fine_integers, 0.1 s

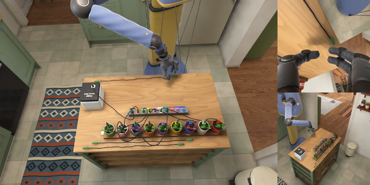R 574 -298 962, 21 31 -93, -55 82 15, 23, tips 0 -24 159, 15 22 160, -15 22 160. Base. Camera 1235 -769 2071, -48 15 -87, 37 93 -4
57377,-29839,96220,-7845,27134,3472,2334,0,-2357,15879,1517,2230,16021,-1517,2223,15998,0,0,0

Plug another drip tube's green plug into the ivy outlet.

56003,-27991,95021,-12516,26682,2159,2328,0,-2358,15881,1517,2225,16029,-1517,2200,15986,5,-3,4
